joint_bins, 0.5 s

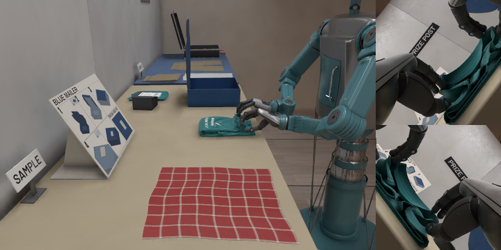R joints 36 32 -87 104 -68 -71 93, 480 -80 42, 84 0 -54, 52 26 82, 21, tips 15 29 124, 21 65 125, 4 65 125. L joints 38 30 -90 103 -67 -74 94, 480 67 41, 85 0 -53, -52 26 -82, 21, tips 15 -29 124, 21 -65 125, 4 -65 125. Torso joints 296. Base. Camera 648 1337 503, 5 -94 -34, -100 -5 -2

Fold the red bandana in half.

126 143 129 175 169 120 93 67 128 127 128 128 129 128 128 129 128 127 143 131 176 168 121 94 67 128 129 128 128 127 128 128 127 128 128 128 128 128
